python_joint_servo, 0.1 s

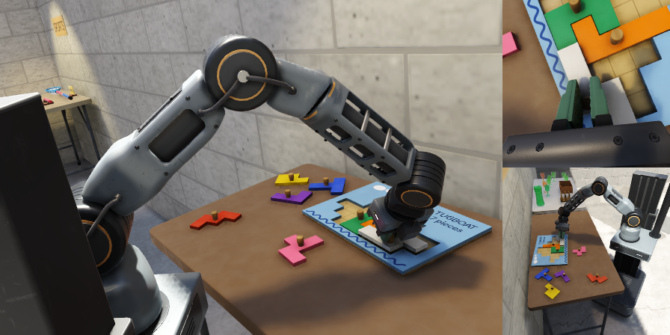R joints 74 47 89 -133 -58 -127, 309 -452 51, 58 22 -78, 35 -93 1, 13. Torso joints 448. Base. Camera -474 -359 502, 92 18 -34, 13 -98 -16
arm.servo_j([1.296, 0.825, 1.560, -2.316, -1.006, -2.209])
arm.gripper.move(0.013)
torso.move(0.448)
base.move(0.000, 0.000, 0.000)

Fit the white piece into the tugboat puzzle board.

arm.servo_j([1.296, 0.834, 1.558, -2.311, -1.001, -2.216])
arm.gripper.move(0.000)
